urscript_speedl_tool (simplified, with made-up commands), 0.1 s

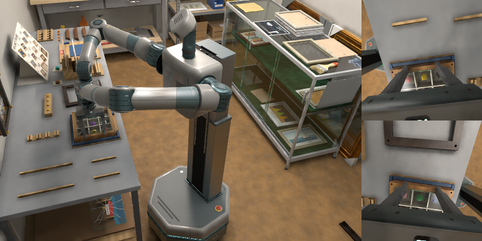R -493 1132 1506, -2 100 2, 95 1 30, 90. L -425 1132 1289, 2 100 -2, -95 1 -30, 90. Base. Camera 1190, 1 63 78, 100 -2 0

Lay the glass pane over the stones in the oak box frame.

right: speedl(in_tool([0.010, 0.002, 0.000, 0.00, 0.00, 0.00]), a=5)
right: rq_move(75)
left: speedl(in_tool([0.019, 0.006, 0.001, 0.00, 0.00, 0.00]), a=5)
left: rq_move(76)
set_base([0.000, 0.000, 0.00])
